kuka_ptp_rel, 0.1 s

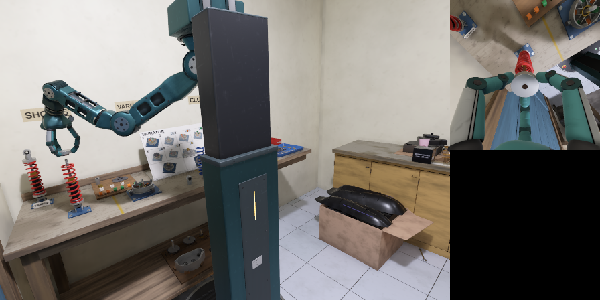R joints -55 53 75 -19 -93 -157, 445 453 1056, 0 -1 -100, -91 -42 0, 44, tips 0 -30 152, 26 15 152, -26 15 152. Torso joints 695. Base. Camera -648 431 1233, 79 -56 -25, -59 -80 -8

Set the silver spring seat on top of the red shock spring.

GRIP(28.9)
